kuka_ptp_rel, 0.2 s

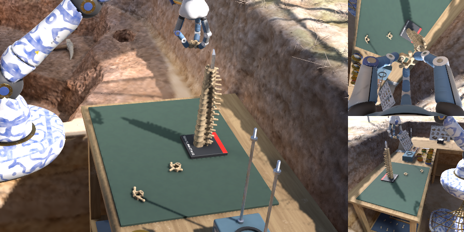R joints -1 40 1 39 0 96 1, 637 14 423, 10 0 -99, 99 1 10, 37, tips 0 -26 146, 24 14 146, -23 14 146. Torso joints 575. Base. Camera 119 -1488 1110, 25 82 -52, 96 -26 6

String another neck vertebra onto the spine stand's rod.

PTP_REL {A1 -0.01, A2 -0.26, A3 0.00, A4 0.39, A5 0.00, A6 -0.16, A7 0.01}
GRIP(22.3)
SET_middle({middle_x -1.7, middle_y -0.6, middle_z 0.2})
SET_base({forward 29.9, left 8.7, turn_left 0.01})
